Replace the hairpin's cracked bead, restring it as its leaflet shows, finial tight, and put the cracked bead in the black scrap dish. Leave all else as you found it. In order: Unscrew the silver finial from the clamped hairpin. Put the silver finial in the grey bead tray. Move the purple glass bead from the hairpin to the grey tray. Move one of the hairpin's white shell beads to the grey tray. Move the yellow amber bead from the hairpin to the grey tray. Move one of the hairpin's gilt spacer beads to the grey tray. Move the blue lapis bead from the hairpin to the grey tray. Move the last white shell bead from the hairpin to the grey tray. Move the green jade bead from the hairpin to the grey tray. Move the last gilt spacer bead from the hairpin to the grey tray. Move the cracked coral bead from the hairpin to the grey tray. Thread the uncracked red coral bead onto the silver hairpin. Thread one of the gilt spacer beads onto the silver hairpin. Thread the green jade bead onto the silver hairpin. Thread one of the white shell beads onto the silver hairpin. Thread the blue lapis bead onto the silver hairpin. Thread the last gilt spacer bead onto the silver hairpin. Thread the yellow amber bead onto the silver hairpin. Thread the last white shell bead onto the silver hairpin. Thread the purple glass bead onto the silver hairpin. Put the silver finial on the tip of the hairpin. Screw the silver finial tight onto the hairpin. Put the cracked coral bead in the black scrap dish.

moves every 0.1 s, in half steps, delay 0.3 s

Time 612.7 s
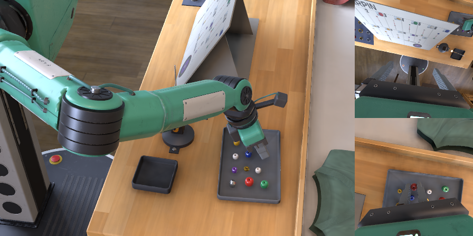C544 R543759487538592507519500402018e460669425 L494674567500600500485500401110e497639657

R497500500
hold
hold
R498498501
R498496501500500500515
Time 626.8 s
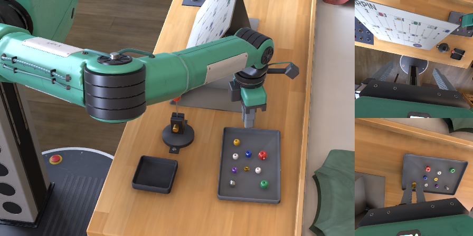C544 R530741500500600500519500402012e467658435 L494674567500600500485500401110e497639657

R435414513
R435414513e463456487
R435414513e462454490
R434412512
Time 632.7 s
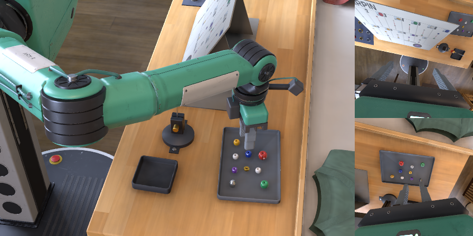C544 R534738471499600500519501402030e456661424 L494674567500600500485500401110e497639657

R514554488
R504536499
R500516503499500498500
hold
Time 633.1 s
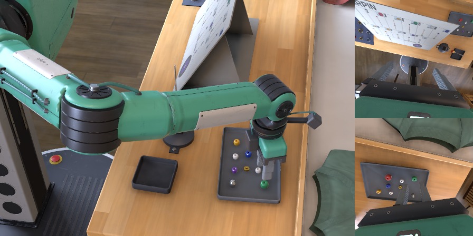C544 R541752465499600500519501402030e461669426 L494674567500600500485500401110e497639658

hold
hold
R498506501
R498516501
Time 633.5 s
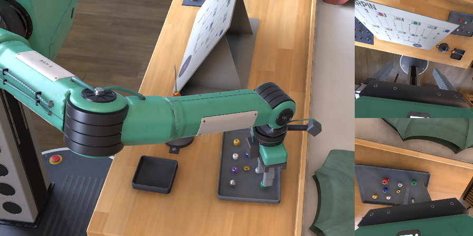C544 R541755465500600500519500402030e461670426 L494674567500600500485500401110e497639658

R498524501
R498526501
R497520500
R498512501
R498506501
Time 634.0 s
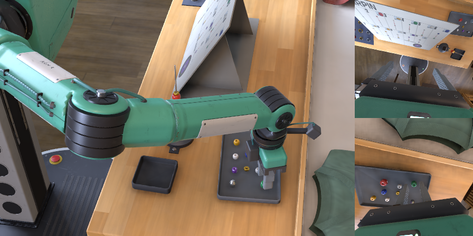C544 R541759465500600500519500402030e462672426 L494674567500600500485500401110e497639658

hold
hold
R498496501500500500482
hold
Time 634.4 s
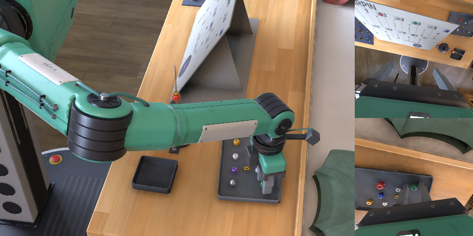C544 R541762465500600500519500402030e462673426 L494674567500600500485500401110e497639658

hold
hold
hold
R497498500500500500495
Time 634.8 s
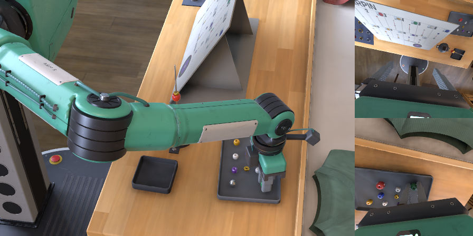C544 R541761465500600500519500402016e462673426 L494674567500600500485500401110e497639658

hold
R498498501
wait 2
R498490501
R498482501
R498472501
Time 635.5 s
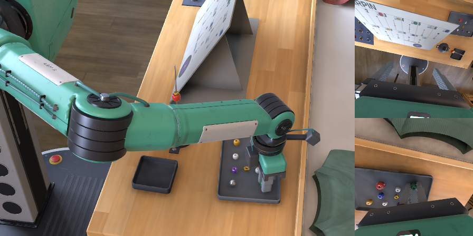C544 R541762465500600500519500402016e462673426 L494674567500600500485500401110e497639658

R495464504
R488446510
R477432522e486462496
R463424540
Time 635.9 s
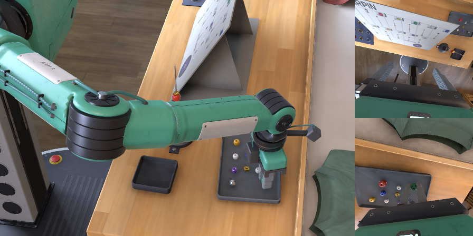C544 R541756466500600500519500402016e461671426 L494674567500600500485500401110e497639658

R450424553
R444424558
R444426558
R443428559
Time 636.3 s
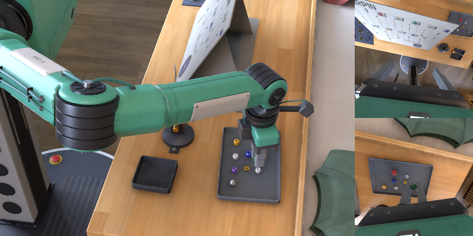C544 R534742473500600500519500402016e457662424 L494674567500600500485500401110e497639658

R444428561e490460506
R444426561e489456509
R443424562
R441426561
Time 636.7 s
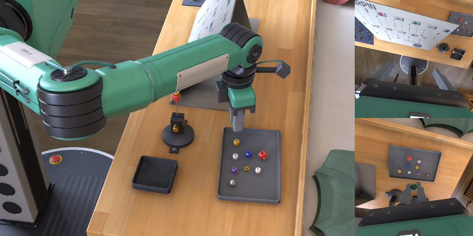C544 R522726485500600500519500402016e453654424 L494674567500600500485500401110e497639657

R443426559
R442428558
R438432553e489458515
R429446540
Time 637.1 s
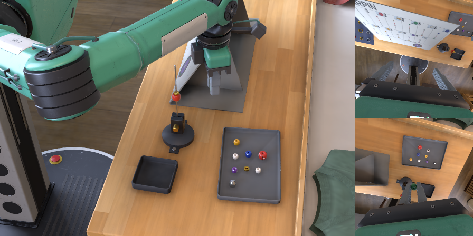C544 R510711497500600499519499402016e451645426 L494674567500600500485500401110e497639657

R426464524
R444490511
R468506506
R487508503
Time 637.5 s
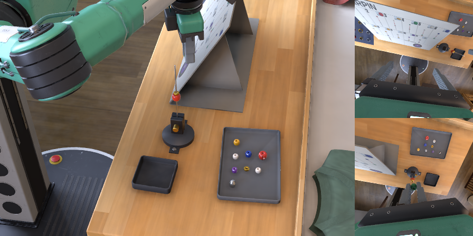C544 R496699506500600499519499402016e446638427 L494674568500600500485500401110e497639657

hold
hold
R498498501502500499500
hold
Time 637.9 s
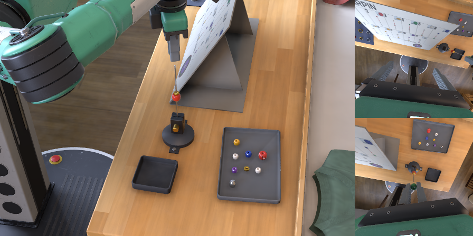C544 R492701506500600499519500402016e445638426 L494674567500600500485500401110e497639657

hold
hold
hold
R498512501
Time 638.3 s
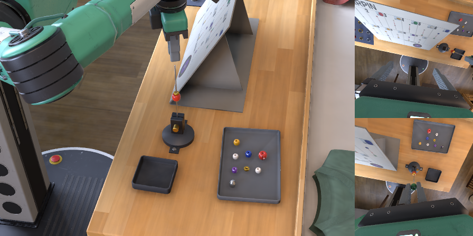C544 R492701506500600500519500402016e445639426 L494674567500600500485500401110e497639657

R498526501
R500526500
R500520500
R498522501
R496528501e508506503
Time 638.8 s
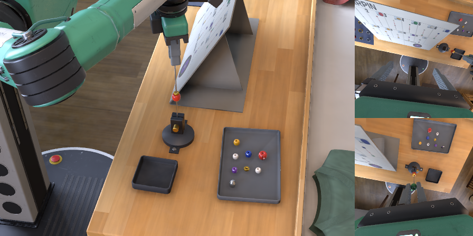C544 R492705506500600500519500402016e446640425 L494674567500600500485500401110e497639657

R498542501e511512501
R498552501e517518504
R498560501
R498558501
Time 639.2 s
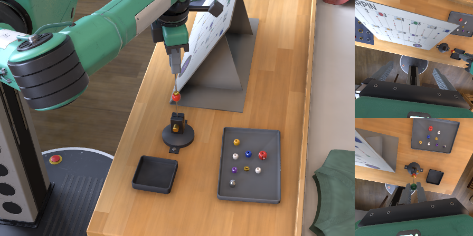C544 R492711506500600500519500402016e448642425 L494674567500600500485500401110e497639657

R498548501
R497534500499500498515
R497518500
hold
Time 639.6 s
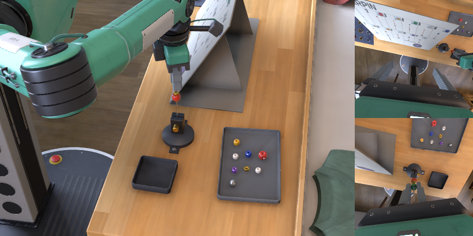C544 R492724506500600500519500402016e451647425 L494674567500600500485500401110e497639657

R498498501
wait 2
R498486501
R498472501
R497456500
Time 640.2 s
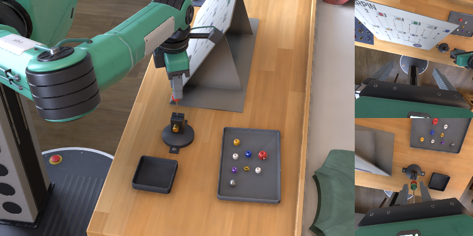C544 R492726506500600500519500402031e452648425 L494674567500600500485500401110e497639657

R496444501
R498438501e487474503
R498438501e487472506
R497438503e488476505
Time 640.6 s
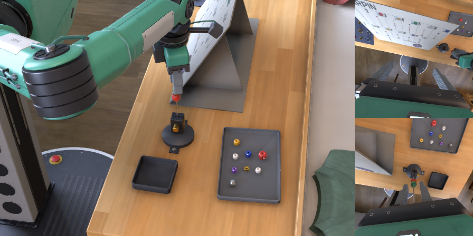C544 R492719506501600500519500402031e449645425 L494674567500600500485500401110e497639657

R500442500e490482503
R520458486e496492501
R540480473e502506499
R561516461e513522497
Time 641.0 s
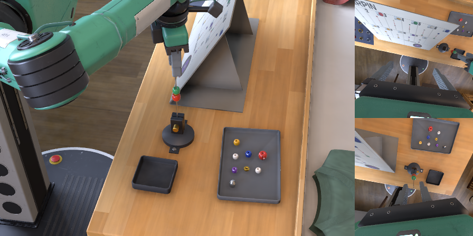C544 R492706506500600500519500402031e446640426 L494674567500600500485500401110e497639657

R572548452e520534496
R573566450500500500500e526540496
R568574453e527544498
R564576455e528542502
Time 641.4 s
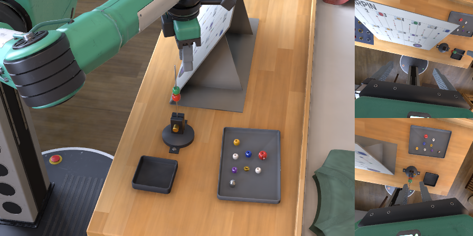C544 R502705500500600500519500402031e448643425 L494674567500600500485500401110e497639657

R564576458
R566578457
R566578457499500498500
R566578457
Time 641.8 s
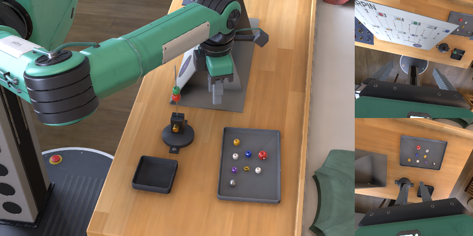C544 R518721490499600500519500402031e453652425 L494674567500600500485500401110e497639657

R561578461
R546578468e533540517
R531576478
R516560491
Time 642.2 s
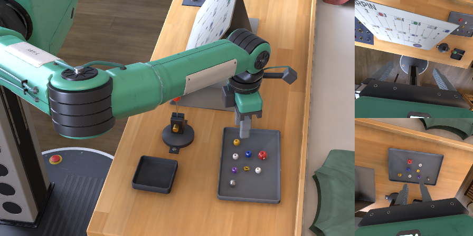C544 R532738480499600500519500402031e460662427 L494674567500600500485500401110e497639657

R506540498
R500518500
hold
hold
